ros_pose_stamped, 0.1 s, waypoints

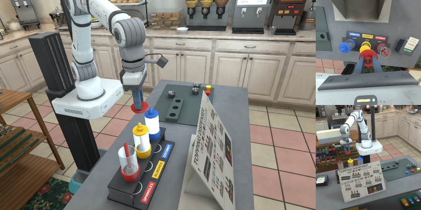R 539 -325 348, 0 1 -100, 20 -98 -1, 24. Base. Camera 799 -819 690, -31 78 -54, 94 33 -6
pose: {position: {x: 0.5389, y: -0.3245, z: 0.3477}, orientation: {x: -0.995, y: -0.101, z: 0.000, w: 0.005}}
gripper: {position: 0.0241}
base: {forward: 0.0000, left: 0.0000, turn_left: 0.000}

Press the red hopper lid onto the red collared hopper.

pose: {position: {x: 0.5412, y: -0.3955, z: 0.3496}, orientation: {x: -0.994, y: -0.113, z: -0.002, w: 0.006}}
gripper: {position: 0.0103}
base: {forward: 0.0001, left: 0.0000, turn_left: 0.000}
